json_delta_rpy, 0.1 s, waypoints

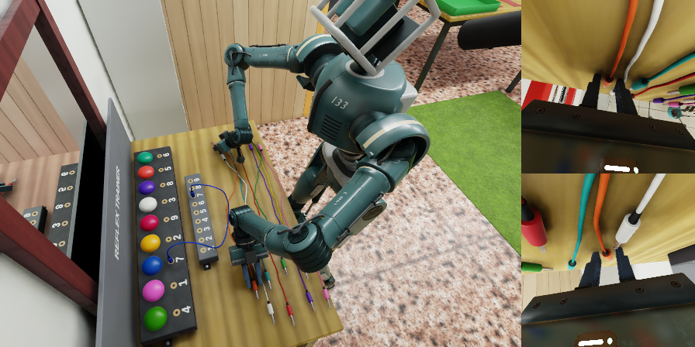R 403 -322 16, 39 -59 -71, 84 54 1, 25. L 417 289 16, 1 70 -71, -100 1 0, 25. Base. Camera 511 611 930, -20 -61 -76, -96 29 2

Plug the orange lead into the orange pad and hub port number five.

{"right": {"position": {"x": 0.0, "y": 0.1, "z": 0.5}, "rotation": {"roll": 0.2, "pitch": 0.0, "yaw": -0.4}, "grip": 0.00}, "left": {"position": {"x": -0.2, "y": 0.1, "z": 0.2}, "rotation": {"roll": -0.2, "pitch": -0.1, "yaw": 0.4}, "grip": 0.00}, "base": {"forward": 0.5, "left": -0.2, "turn_left": 0.0}}
